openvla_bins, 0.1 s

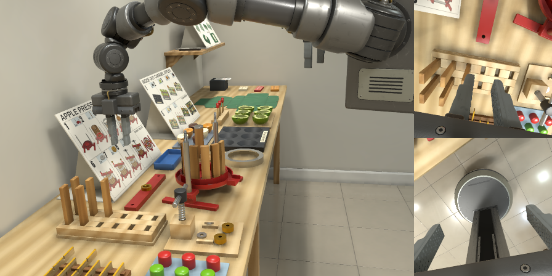R 324 -231 1202, 5 96 29, 53 -27 81, 110. L -222 5 1025, 5 96 29, 96 3 -26, 24. Base. Camera 511, -5 -96 -29

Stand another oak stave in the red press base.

128 128 128 128 128 128 255 120 142 122 128 126 127 55 128 128 128
